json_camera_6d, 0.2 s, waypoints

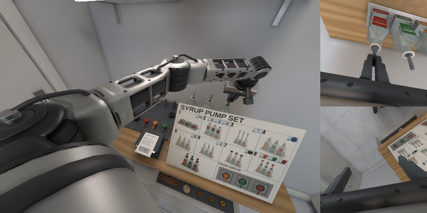R 434 117 34, 0 77 64, -71 -45 54, 110. L 361 -37 546, 18 44 88, -92 -25 31, 8. Base. Head 44 40. Camera 544, 0 -77 -64
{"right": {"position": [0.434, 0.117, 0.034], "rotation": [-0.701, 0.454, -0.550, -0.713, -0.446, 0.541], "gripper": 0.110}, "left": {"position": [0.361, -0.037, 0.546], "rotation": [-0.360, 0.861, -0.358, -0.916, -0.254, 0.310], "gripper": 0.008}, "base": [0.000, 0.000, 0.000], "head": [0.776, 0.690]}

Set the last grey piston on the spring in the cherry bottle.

{"right": {"position": [0.434, 0.117, 0.034], "rotation": [-0.701, 0.455, -0.549, -0.713, -0.446, 0.541], "gripper": 0.110}, "left": {"position": [0.361, -0.031, 0.551], "rotation": [-0.360, 0.861, -0.359, -0.916, -0.254, 0.310], "gripper": 0.005}, "base": [0.000, 0.000, 0.000], "head": [0.773, 0.690]}
